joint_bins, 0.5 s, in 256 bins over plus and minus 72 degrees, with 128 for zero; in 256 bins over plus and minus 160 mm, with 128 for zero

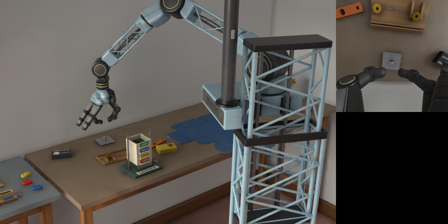R joints -35 64 28 80 -36 46 -38, 535 615 117, -1 -1 -100, -40 92 -1, 28, tips 0 -27 158, 30 125 157, 0 24 161, -30 125 156. Torso joints 630. Base. Camera -1707 788 1078, 90 -20 -38, -21 -98 0

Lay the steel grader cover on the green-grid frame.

126 136 125 121 128 125 131 46 128 128 128 128 128 128 128 128 128 128 128 128 128 128 128 128
